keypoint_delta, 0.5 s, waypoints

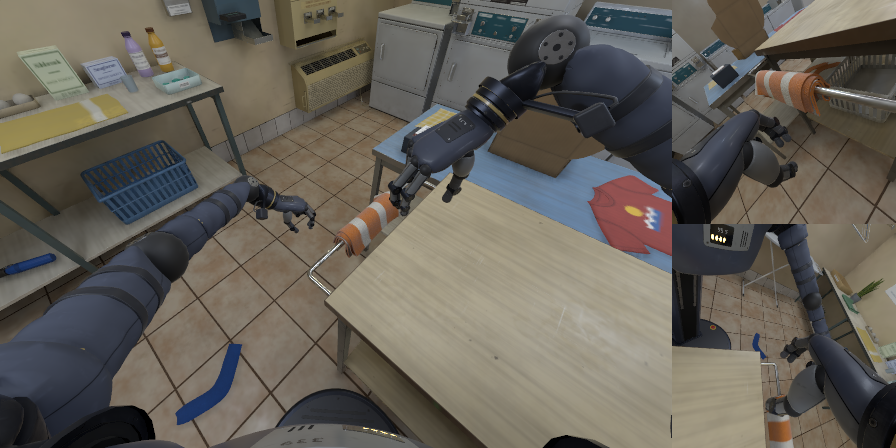R 148 293 295, 0 100 0, -96 0 -27, 67, tips 15 5 124, 23 88 125, 6 88 125, -10 40 66, -21 39 59. L -110 642 525, 18 98 -9, -92 14 -37, 31, tips 15 -24 124, 24 -70 125, 6 -70 126, -10 -40 66, -22 -39 60. Base. Head 3 50. Camera 1440, 0 77 64, 100 0 0

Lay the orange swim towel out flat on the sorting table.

R500500500496500499505500501t500501500i500500500r500500500l500500500 L474515516595476469568461515t500500500i500500500m500500500r500500499l501500499 B500500500
